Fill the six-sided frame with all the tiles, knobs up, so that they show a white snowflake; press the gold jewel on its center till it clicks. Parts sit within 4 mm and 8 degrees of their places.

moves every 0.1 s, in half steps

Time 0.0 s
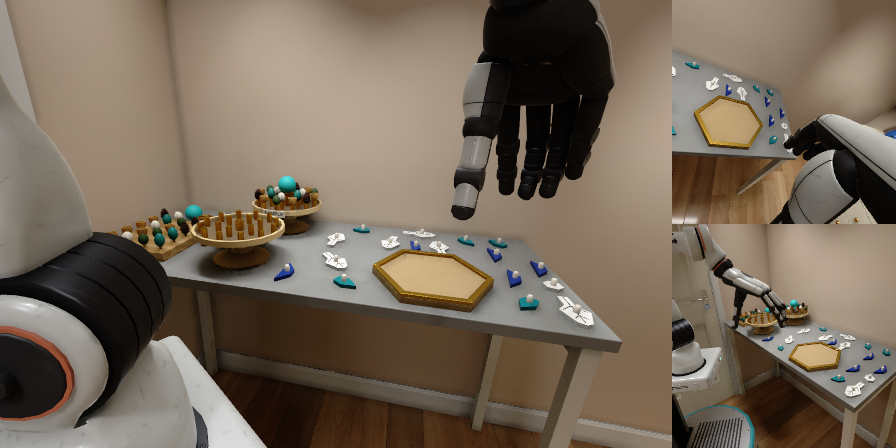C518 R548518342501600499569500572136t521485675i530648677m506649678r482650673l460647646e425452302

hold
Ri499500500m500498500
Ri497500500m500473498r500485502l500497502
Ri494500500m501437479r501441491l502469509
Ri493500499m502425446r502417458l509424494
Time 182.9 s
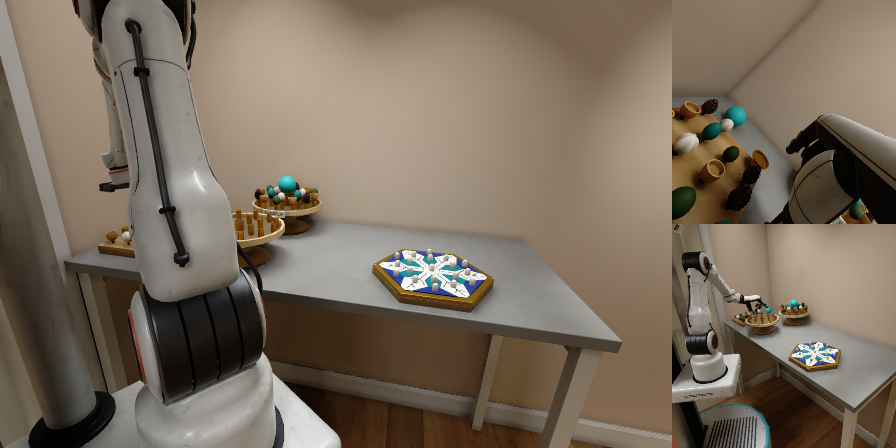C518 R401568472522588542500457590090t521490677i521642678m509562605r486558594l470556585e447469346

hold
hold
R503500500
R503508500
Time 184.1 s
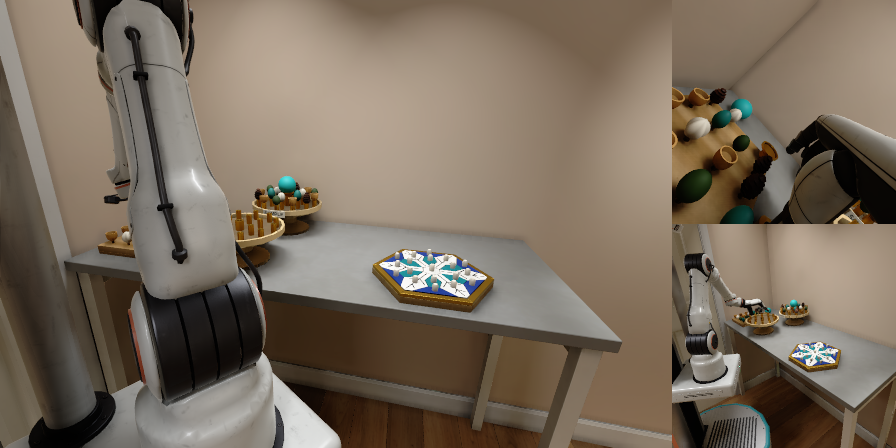C518 R402575474522588542500457590090t521490677i521642678m509562605r486558594l470556585e444470350

R506498514
R506498520
R508498521
R508500521
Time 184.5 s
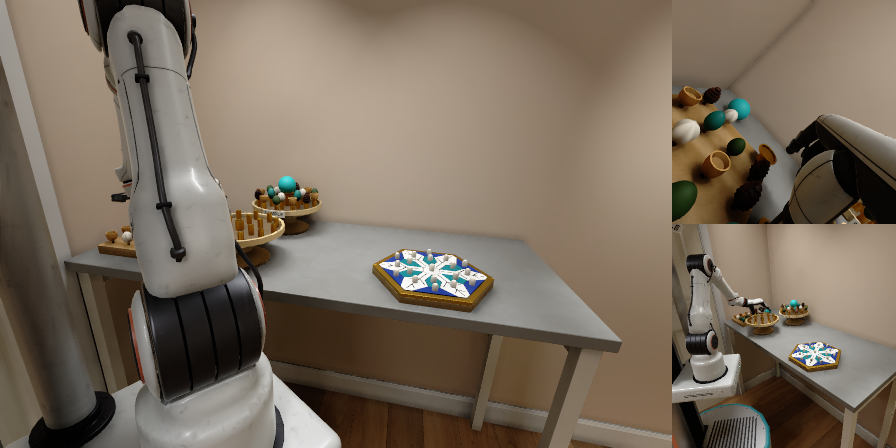C518 R403575478522588541501458591090t521490677i521642678m509562605r486558594l470556585e444471352

R506498517
R505496513
R503498506
hold
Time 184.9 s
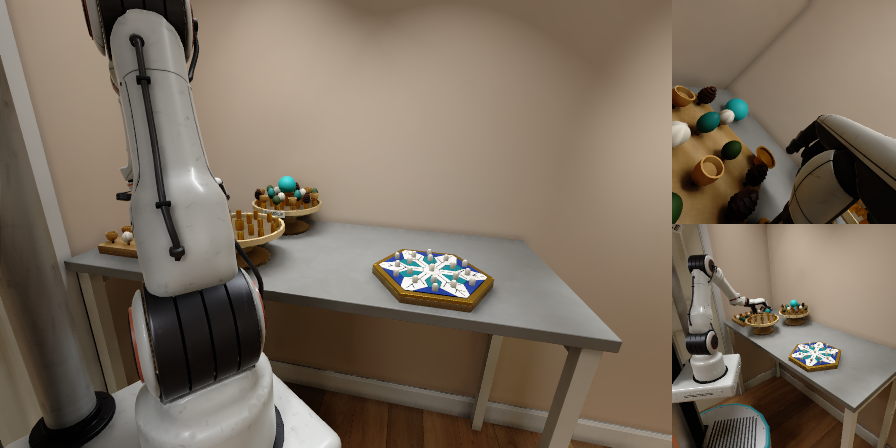C518 R404575480522588542501457590090t521490677i521642678m509562605r486558594l470556585e444472353

R501498499
hold
hold
R503498503
R506498508
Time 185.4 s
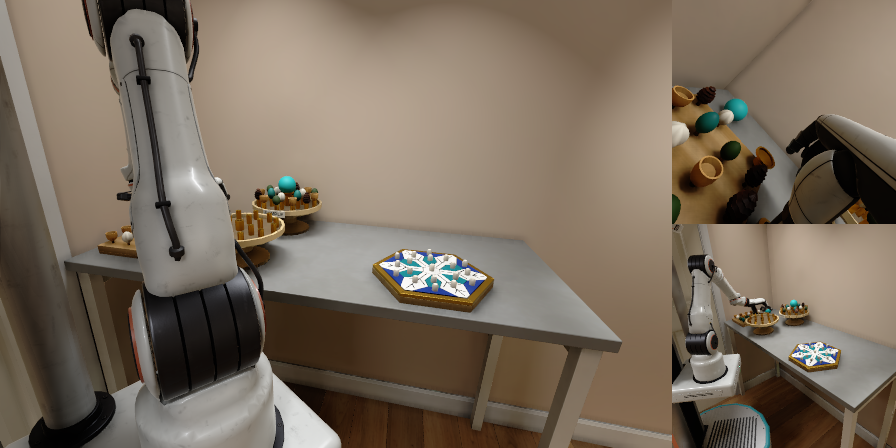C518 R404575481522588542501457590090t521490677i521642678m509562605r486558594l470556585e444472354

R509498517
R510498521
R509498525
R509498525
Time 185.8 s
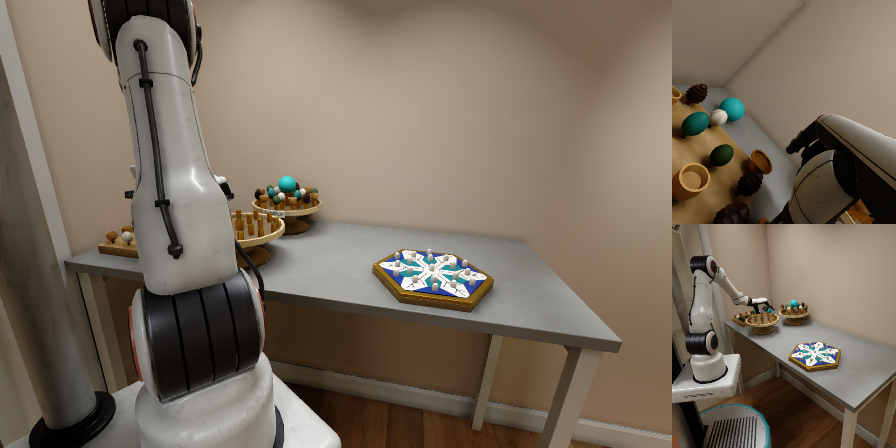C518 R406575486522588541501458591090t521490677i521642678m509562605r486558594l470556585e444473356

R508498524
R508498521
R506498517
R504496510
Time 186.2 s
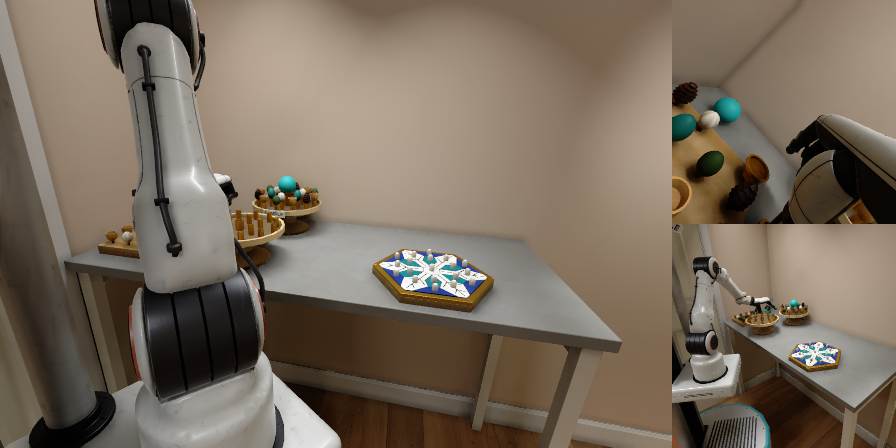C518 R407575491522588541501458591090t521490677i521642678m509562605r486558594l470556585e443474359

R503488500
R506478494499500501500t500502500i500497500
R507478493t500508500i500492500
R507484493496502502500t500511500i500489500
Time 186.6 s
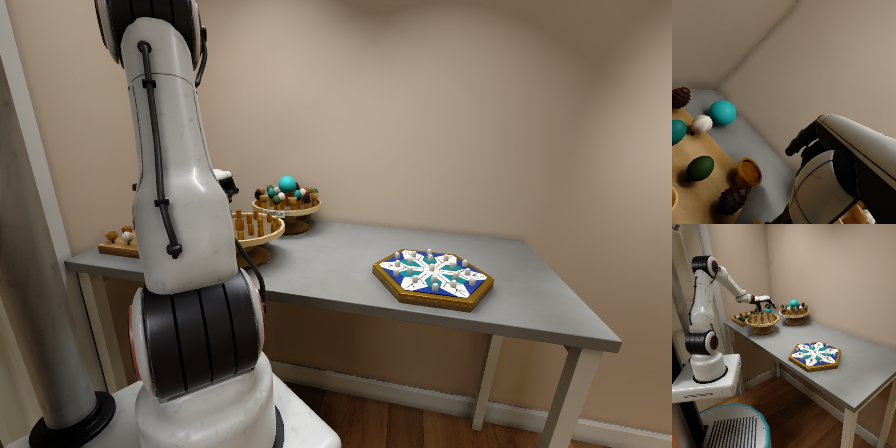C518 R408572490521589541501458591081t521496677i521635678m509562605r486558594l470556585e445473357

R504492493494502503500t500510500i500490500
R506494494494502503500t500510500i500490500
R506496494494502503500t500510500i500490500
R503496494493500502500t500509500i500490500
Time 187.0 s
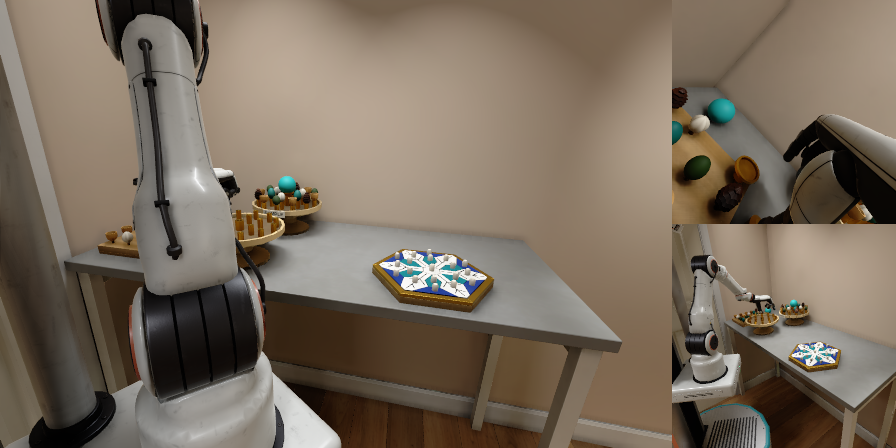C518 R409571489520591536503463593061t521510677i521621678m509562605r486558594l470556585e446473356

R503498494492500503500t500509500i500489499
R504502496492502503500t500509500i500489492
R504504496492502503500t500509496i500488484
R503504497490502504500t500508491i502489481
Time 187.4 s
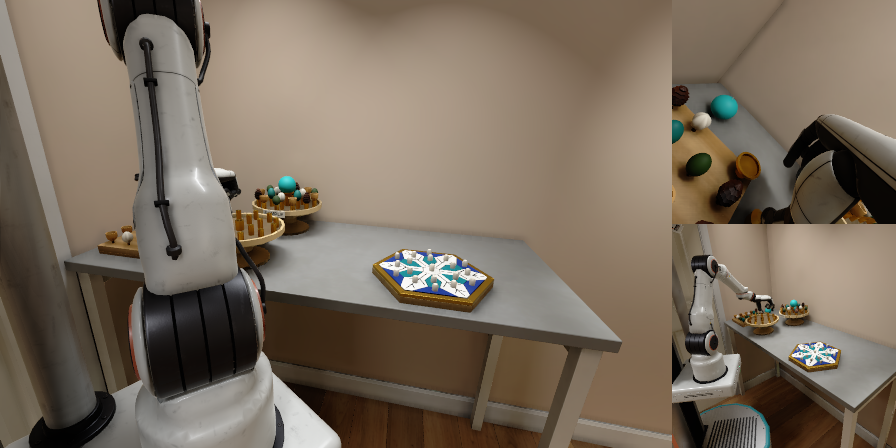C518 R409572488518594530505469595040t521522675i522604665m509562605r486558594l470556585e446472356

R503502497490502504500t501509483i502491487
R503504497490502504500i501497495
R504504496490502504500t500504490i500498499
R504504496490502504500t501505494
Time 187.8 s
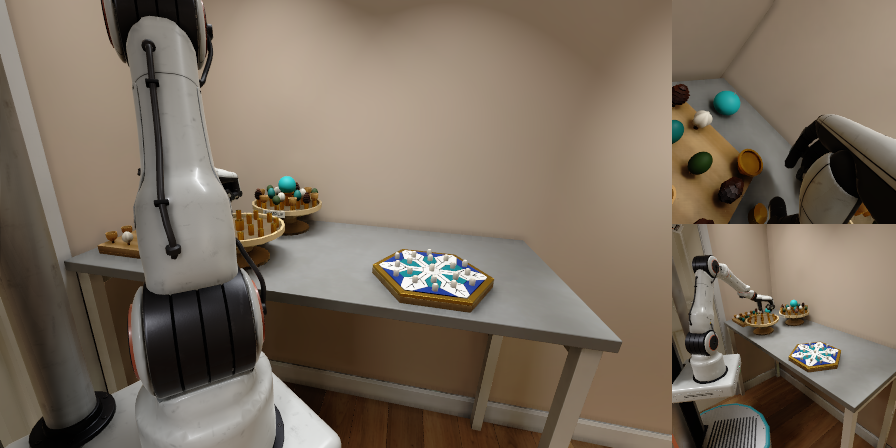C518 R409573487516596523507476597028t522530658i524598656m509562605r486558594l470556585e447473357

R503504497489502503500t501504496
R501504496489502503500t501503498i500499500
R503502494490500504500t501502499
R503504494492500503500t500502500
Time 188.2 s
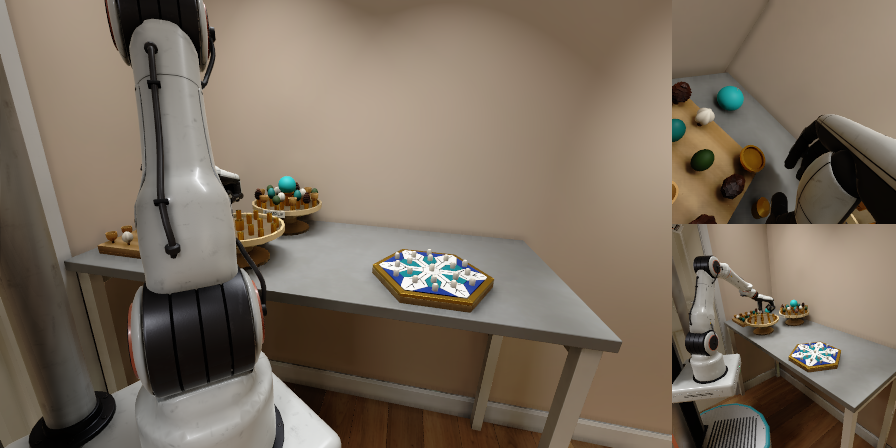C518 R410574486513598515509484598024t524535655i524597656m509562605r486558594l470556585e447473359

R503504494492502503500t500502500
R501506493492502503500
R503506491493500504500
R504510490493500504500
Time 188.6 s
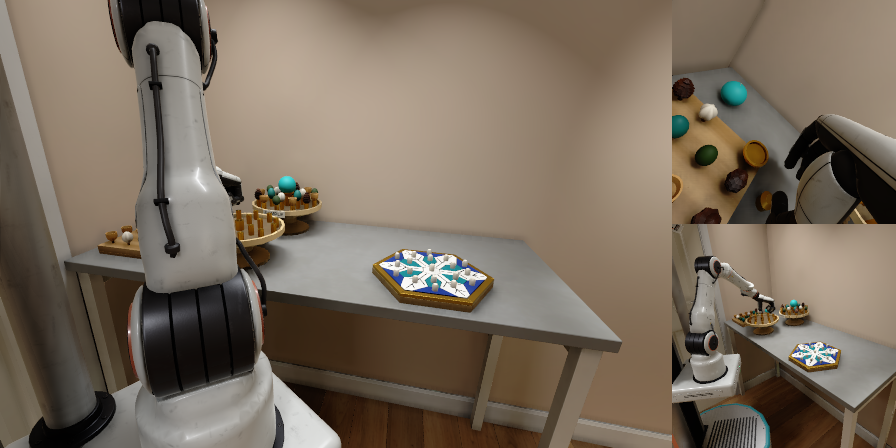C518 R410576484511599509510490599022t524536655i524597656m509562605r486558594l470556585e447474360

R505512489493502504500
R503512489494502503500
R503512489496500502500
R504512490496500502500
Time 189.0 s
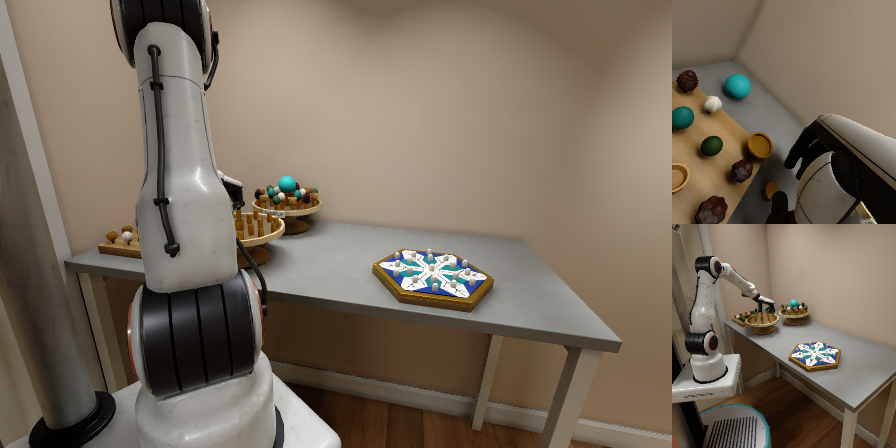C518 R410580482509599505511494599022t524536655i524597656m509562605r486558594l470556585e447474360

R504510490
R503508491497500500500
R503504494
hold
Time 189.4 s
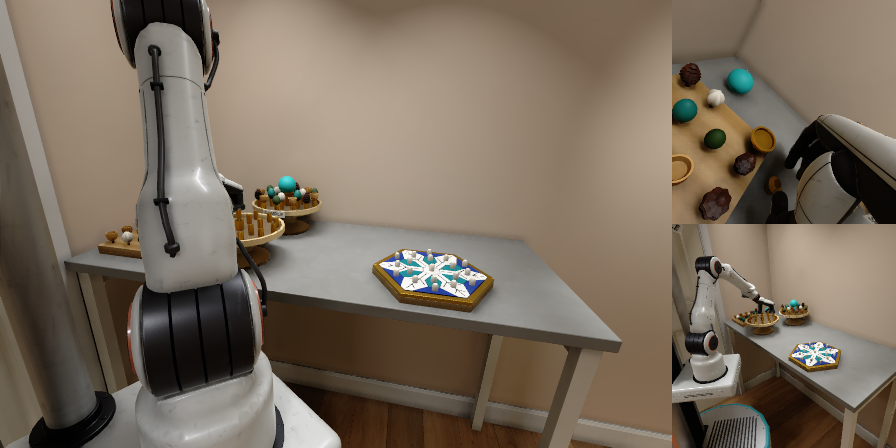C518 R411581481509600503511496599022t524536655i524597656m509562605r486558594l470556585e447474360

hold
hold
R500512494
R500524494
R500530494
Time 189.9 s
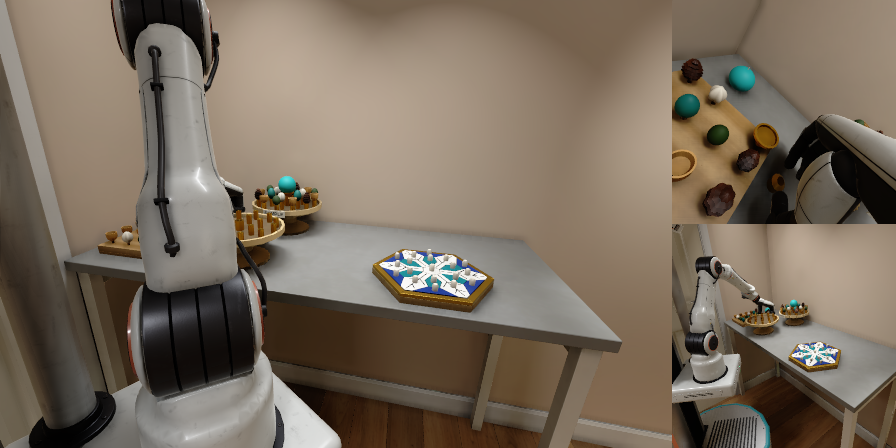C518 R411584480509600503511496599022t524536655i524597656m509562605r486558594l470556585e447474361

R500524497t500503500i500497500
R501518499t501505500i501495500
R501508499i501495500
R501502499i501495500
